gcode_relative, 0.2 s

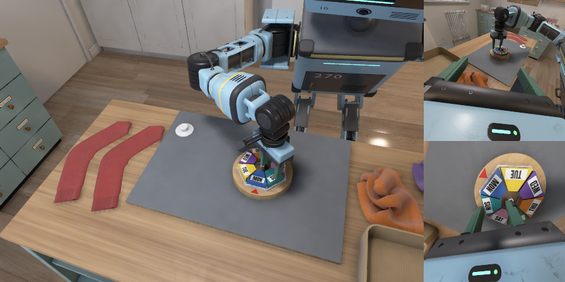R 565 -217 892, 0 0 -100, -71 -70 0, 48. L 409 189 1072, 40 -88 -24, -91 -39 -12, 110. Base. Camera 1101 -201 1600, -64 -21 -74, -21 97 -9

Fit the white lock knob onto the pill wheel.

T1 G91 G1 X-15.8 Y-27.7 Z16.6 A0.0 B0.0 C10.8 S48.1
